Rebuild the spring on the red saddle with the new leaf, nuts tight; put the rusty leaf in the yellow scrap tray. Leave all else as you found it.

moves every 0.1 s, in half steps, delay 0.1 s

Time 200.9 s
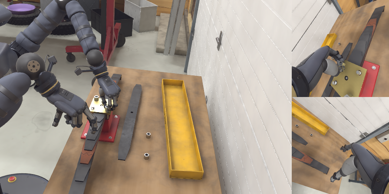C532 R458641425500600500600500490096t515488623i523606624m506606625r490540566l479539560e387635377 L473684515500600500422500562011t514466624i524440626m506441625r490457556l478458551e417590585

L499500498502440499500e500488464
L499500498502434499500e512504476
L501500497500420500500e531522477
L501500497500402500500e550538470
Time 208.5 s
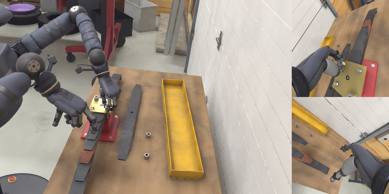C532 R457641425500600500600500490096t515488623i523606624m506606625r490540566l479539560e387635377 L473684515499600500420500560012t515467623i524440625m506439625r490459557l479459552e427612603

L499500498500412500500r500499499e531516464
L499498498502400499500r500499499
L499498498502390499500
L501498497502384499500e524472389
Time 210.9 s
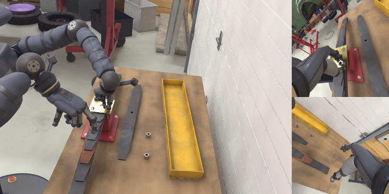C532 R457641425500600500600500490096t515488623i523606624m506606625r490540566l479539560e387635377 L473684515500600500525500403019t515470624i524436625m506436626r490457556l478458551e437611552

L498498501500590500500t500503500m500497500r500503505l501502505
L498498501500608500500i500499500r500502506l500501503
L498500501500614500500r500501503l500501502e500494585
L499500503500616500500r500500502l500500502e509516605
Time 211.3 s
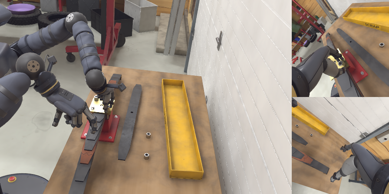C532 R457641425500600500600500490096t515488623i523606624m506606625r490540566l479539560e387635377 L473684515500600500457500410026t515473624i524433625m506432626r490460562l478460555e435606563

L502500504500616500500r500500502
L501500502500616500500l500500502
L498498501500614500500r500500502l500500502e480514611
L498498501500614500500r500500502
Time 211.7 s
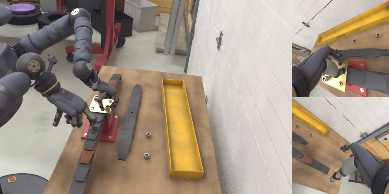C532 R458641425500600500600500490096t515488623i523606624m506606625r490540566l479539560e387635377 L473684515500600500404500473026t515474624i524433625m506432626r490460564l478460558e433609586

L499500503498608501500e477534601
L502502504498602501500l501500501
L501500502498592501500
L503500501498582501500
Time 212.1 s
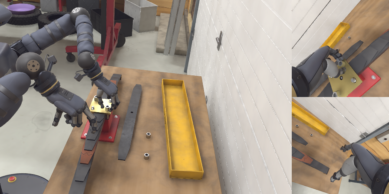C532 R457641425500600500600500490096t515488623i523606624m506606625r490540566l479539560e387635377 L473684515500600501412499548026t515474624i524433625m506432626r490460566l479460559e429617604

L503500501500578500500e497538533
L503500501499578498500e507556523
L503500501499578498500e520586517
L501502502500578500500e528594502
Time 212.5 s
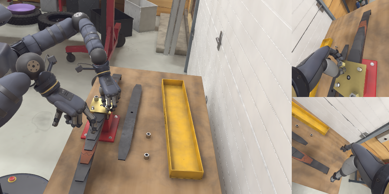C532 R457641425500600500600500490096t515488623i523606624m506606625r490540566l479539560e387635377 L473683515500600500453500588026t515474624i524433625m506432626r490460566l479460559e431630609

L502502504501584502500
L502502499500594500500
L501500497500602500500
L499500498500610500500e543522420
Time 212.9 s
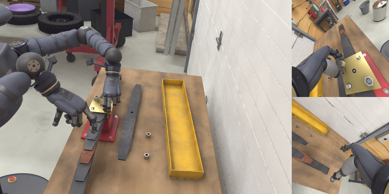C532 R457641425500600500600500490096t515488623i523606624m506606625r490540566l479539560e387635377 L473684515500600500514500599026t515474624i524433625m506432626r490460566l479460559e438643602

L500500500500616500500
L502500499499618498500
L501502497502616499500e532500385
L501502497502616499500e521480386
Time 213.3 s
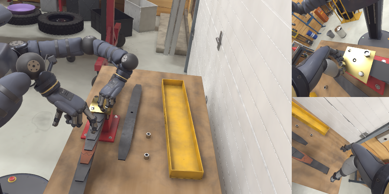C532 R458641425500600500600500490096t515488623i523606624m506606625r490540566l479539560e387635377 L474684515500600499583501556026t515474624i524433625m506432626r490460566l479460559e446645581

L499500498502610499500e509456399
L499498498502598499500e495428415
L501496502503588496500e485410427
L502498504501574497500e483424439
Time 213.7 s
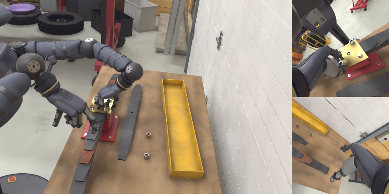C532 R458641425500600500600500490096t515488623i523606624m506606625r490540566l479539560e387635377 L473684515499600499599501483026t515474624i524433625m506432626r490460566l479460559e446632562

L501500502502562499500e483448453
L500500500502540499500
L500500500500518500500
hold
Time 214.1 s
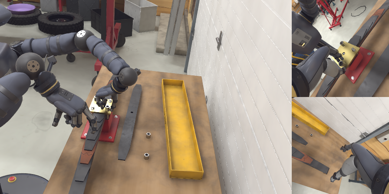C532 R457641425500600500600500490096t515488623i523606624m506606625r490540566l479539560e387635377 L473684515500600500585500447026t515474624i524433625m506432626r490460566l479460559e444625556

hold
L500500500500494500500t500499500i500501500m500502499
L500500500500490500500t500496500i500505500m500506499
L500500500499488498500
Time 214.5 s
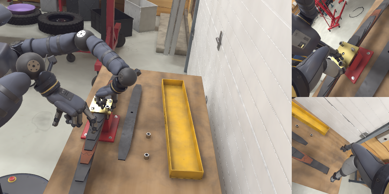C532 R457641425500600500600500490096t515488623i523606624m506606625r490540566l479539560e387635377 L473684515500600500587500450023t515473624i524434625m506434625r490460566l479460559e444626557

L500500500499490498500t500496500i500505500
L500498500500490500500t500496500i500505500m500504500
L500498500500486500500i500505500
L500500500500476500500t500501500i499500500m500504501e499496507
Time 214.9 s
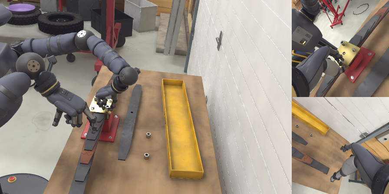C532 R457641425500600500600500490096t515488623i523606624m506606625r490540566l479539560e387635377 L474684515500600500590500456015t515469624i524439626m506439625r490460566l479460559e444626558

L501500502500460500500t500497499i499503499m500501500
L501500502500430500500t501488497i498507498m500503498r500500498l500500498
L501502502500402500500t502481494i498511497m500507496r500500497e506524578
L499500503500388500500t502483495i499510497l500500497
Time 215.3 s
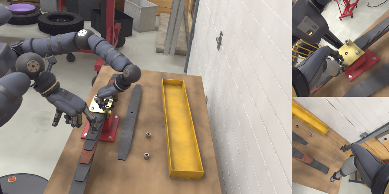C532 R457641425500600500600500490096t515488623i523606624m506606625r490540566l479539560e387635377 L474684515501600501600499504013t515468624i524439626m506440625r490460564l479460558e445627566

L499500503498384501500t502487496i499508497m500506497r500500497e492524616
L498500501500384500500t502485495m500507496r500500497l501500498e483526621
L500500500500384500500t502483494i498508497m499508496r500500497l501499498
L500498500499384498500t502481494m499509496r500500497l500499498e457484605
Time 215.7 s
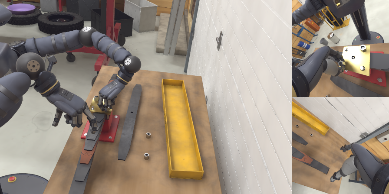C532 R457641425500600500600500490096t515488623i523606624m506606625r490540566l479539560e387635377 L474684515500600501563499578012t515467624i524441625m506439625r491460561l479460555e441631590

L498498501499386498500t502485495i498507498m499508497l500500498e449462589
L498498501497390499500t502487496m500507497r500499497l500500498e446442566
L499498498497396499500l500499498
L499498498498406501500t502485495i498508497m500509496l500499498e453410504
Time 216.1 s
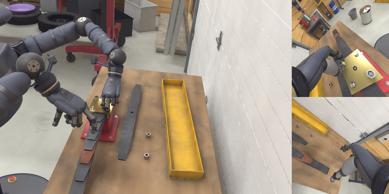C532 R457641425500600500600500490096t515488623i523606624m506606625r490540566l479539560e387635377 L473684515500600501497499600012t515467624i524440625m506439625r491460558l479460553e430620604

L499500498500416500500t502482494i498509497r499499499
L499500498500420500500m500510496l500499499
L499498498500430500500t502484495i499508498m500508497r499499499
L500498500500442500500t502482494i499508497m500509496r500498499e458408413
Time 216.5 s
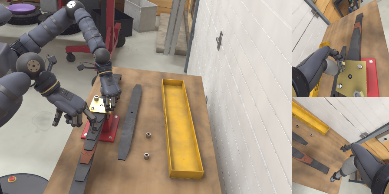C532 R457641425500600500600500490096t515488623i523606624m506606625r490540566l479539560e387635377 L473684515500600500440500580012t515467624i523441625m506439625r490459556l478458551e421597593

L500500500500450500500i499509497m500510496e473446438
L500500500500452500500t502483494i498508497e485470458
L500498500500450500500e494486470
L500500500500436500500m499511495e510502479
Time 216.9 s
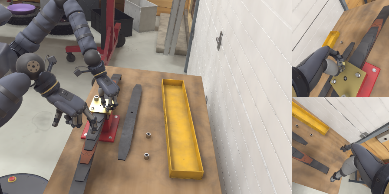C532 R457641425500600500600500490096t515488623i523606624m506606625r490540566l479539560e387635377 L473684515500600500416500554012t515467624i524441625m506439625r490457556l478458551e417589583

L499500498500418500500t502484494m499510495e529522486
L500500500500402500500t501488496i499506498m499508496e549540482
L502500499500392500500t502486495i499507497m500509496e562552467
L502498499500386500500t502483494i499508497m500509496e555546441
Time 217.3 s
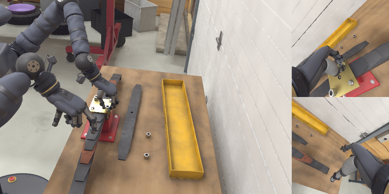C532 R457641425500600500600500490096t515488623i523606624m506606625r490540566l479539560e387635377 L473684515500600500400500495012t515467624i524441625m506440625r490457556l478458551e425596578

L499498498500384500500t502482494m500510496e558560437
L499498498500382500500e557570440
L500500500501382502500
L500500500501396502500e518528430
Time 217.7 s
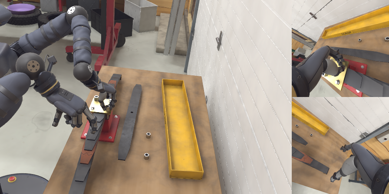C532 R458641425500600500600500490096t515488623i523606624m506606625r490540566l479539560e387635377 L473683515501600500438500422011t515467624i524441625m506439625r490457556l478458551e436608565

L499498498500420500500
L499498498500448500500e503508467
L500500500498476501500
hold
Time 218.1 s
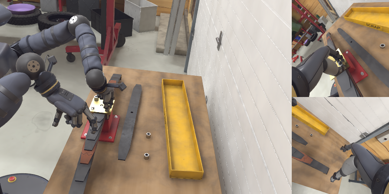C532 R458641425500600500600500490096t515488623i523606624m506606625r490540566l479539560e387635377 L473683515500600500485500401011t516467624i524441625m506439625r490457556l478458551e437610557

L497498499500500500500t501485495i498506498m500509495
Lt500489496i499505498m500508496
Lt500487496i499506498m499509496
L498500501500502500500t500492498i499504499m499505498
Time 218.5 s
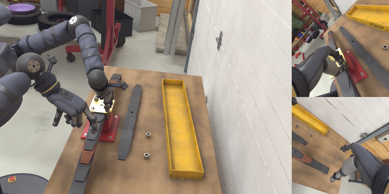C532 R458641425500600500600500490096t515488623i523606624m506606625r490540566l479539560e387635377 L473683515500600500486500401012t516467624i524441625m507439625r490457556l478458551e437610557

L498500501500506500500t500499500i499500500m500501500
L498498501500512500500t500501500i500499500m501499500
L497500499500520500500t500502500i500497500m501497500
L498500501500534500500t500503500i500497500m500496500
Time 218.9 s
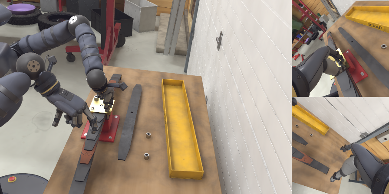C532 R457641425500600500600500490096t515488623i523606624m506606625r490540566l479539560e387635377 L473683515500600500477500403016t516469624i524439625m507437625r490457556l478458551e437609559

L500500500500550500500t500505500i500494500m500495500r500501502l500501501
L501498502500570500500t499505500i500495500r500502504l500502503e489480544
L498498501498590501500t499503500r500503505l501502506
L498500501498602501500r500501506l500501504
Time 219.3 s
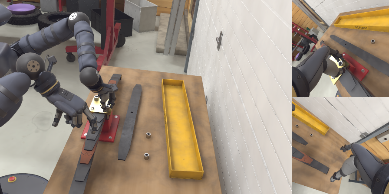C532 R457641425500600500600500490096t515488623i523606624m506606625r490540566l479539560e387635377 L473683515500600500433500425026t515474624i524433625m507433625r490459559l478460554e435606568

L499500503500608500500e483496594
L499500503500608500500r500500504l500500502
L498498501500608500500e480520607
L499500503500606500500r500500502
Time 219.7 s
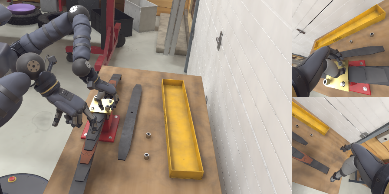C532 R457641425500600500600500490096t515488623i523606624m506606625r490540566l479539560e387635377 L473683515499600500401500485027t515474624i524433625m507433625r490460564l478460557e431608588

L501500502498602501500l500500501e480538593
L501500502498596501500
L503500501497588499500
L503500501498580501500l501500501
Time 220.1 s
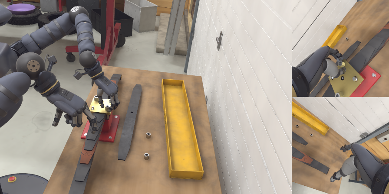C532 R457641425500600500600500490096t515488623i523606624m506606625r490540566l479539560e387635377 L473683515500600501417499555027t515474624i524432625m507433625r490459566l478460558e428616605

L503500501500576500500
L503500501500576500500l501501501e518578522
L501502502500576500500e527600513
L502502504500584500500e533608494
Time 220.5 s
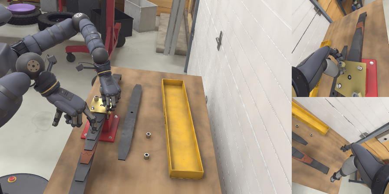C532 R457641425500600500600500490096t515488623i523606624m506606625r490540566l479539560e387635377 L473683515500600500459499591027t515474624i524432625m507433625r490459566l479461559e431632609

L502502504500594500500
L502502499500602500500
L500498496500608500500
L501500497500610500500
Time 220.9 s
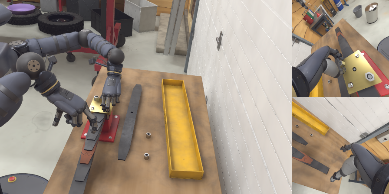C532 R457641425500600500600500490096t515488623i523606624m506606625r490540566l479539560e387635377 L473683516500600500526500596027t515474624i524432625m507433625r490459566l479461560e440645599

L502500499500610500500e536500403
L500500500500610500500
L499498498501610497500e524484396
L499500498501600497500e516478407
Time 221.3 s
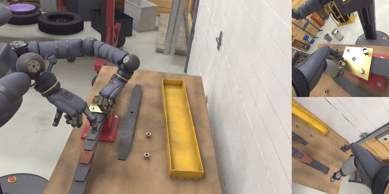C532 R458641425500600500600500490096t515488623i523606624m506606625r490540566l479539560e387635377 L473683515499600499588501548027t515474624i524432625m507433625r490459566l479461560e446645579

L502498499502578499500e506466428
L503498501504550498500e501468453
L501498502502524499500
hold
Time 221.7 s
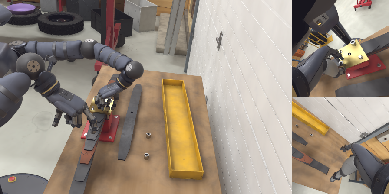C532 R457641425500600500600500490096t515488623i523606624m506606625r490540566l479539560e387635377 L474683515500600500600500500027t515474624i524432625m507433625r490459566l479461560e447640568

hold
hold
L500500500501496497500t500495500i499505500m500505500
L500500500501490497500
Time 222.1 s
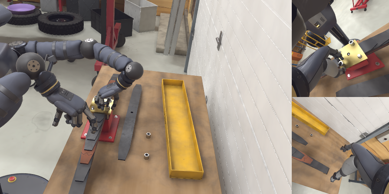C532 R457641425500600500600500490096t515488623i523606624m506606625r490540566l479539560e387635377 L473683515499600500600501500026t515474624i524433625m507433625r490459566l479461560e447640568

L500500500500488500500t500495500i500506500m500505500
L500500500500488500500t500496500i500505500m500505500
L500500500500488500500t500501500i500505500m500505500
L498500501500486500500i500501500m500502500
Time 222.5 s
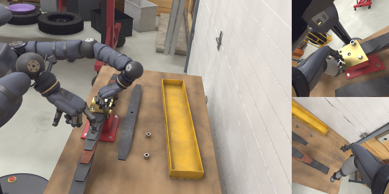C532 R457641425500600500600500490096t515488623i523606624m506606625r490540566l479539560e387635377 L474683515500600500600500509016t515470625i524439626m507439626r490459566l479461560e447640570

L498500501500478500500t501492498i499504498m500503498l500500499
L501500502500462500500t502483495i499506497m499505497r500500497l500500497e497498533
L501500502500432500500t502478493i498509497m499508496
L499500503500404500500r500500497l501500497e480494593
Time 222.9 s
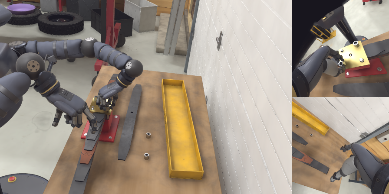C532 R458641425500600500600500490096t515488623i523606624m506606625r490540566l479539560e387635377 L474683515500600501595500530013t515468624i524440625m506440625r490460564l479461558e446640578

L498498501497392499500i498510497r500500497l501499497
L498498501497388499500
L498498501498388501500r500500497l500500498e457478596
L498500501500390500500r500500497l500500498
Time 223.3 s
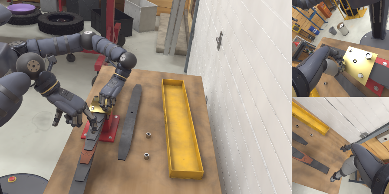C532 R457641425500600500600500490096t515488623i523606624m506606625r490540566l479539560e387635377 L473683515500600500546500589012t514468624i524441625m506440625r490460561l479460554e439638599

L498498501499398498500e455450561
L498498501499406498500e459438539
L500500500500414500500t504481493m500509496r499499498l500499499
L499500498500420500500e471428501
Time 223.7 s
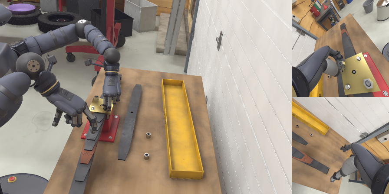C532 R457641425500600500600500490096t515488623i523606624m506606625r490540566l479539560e387635377 L473683515500600500468500595012t514468624i524441625m506440625r490459558l479460552e430626608

L499498498499424498500
L497498499500426500500t503483495i499508497m499508497r500499499l500499499
L500500500500426500500t501486496i499507498m499508497e496458471
L500500500500424500500t501488496i499506498m500508497r500499499
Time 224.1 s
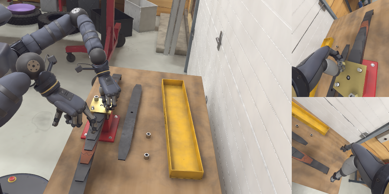C532 R457641425500600500600500490096t515488623i523606624m506606625r490540566l479539560e387635377 L473683515500600500428500570011t516467624i524441625m506439625r490459557l478459551e427613604

L500500500500416500500t501486495i498507497m500509496r500498499
L500500500501404502500t501484494i498508497m500510495
L500500500501396502500t500488497i498506498m500508497e517462406
L500500500500390500500t500488496
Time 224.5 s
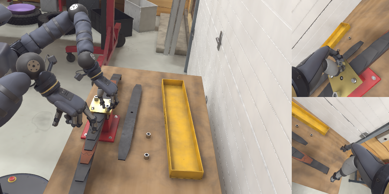C532 R457641425500600500600500490096t515488623i523606624m506606625r490540566l479539560e387635377 L473683515499600500401499513011t516467624i524441625m506439625r490457556l478458551e430606590

L500500500500388500500t500489497i499506498m500507497e516476389
L500500500500388500500t500488496
L498500501502388499500t501486496m499508496
L498500501500388500500t500487496e515514410
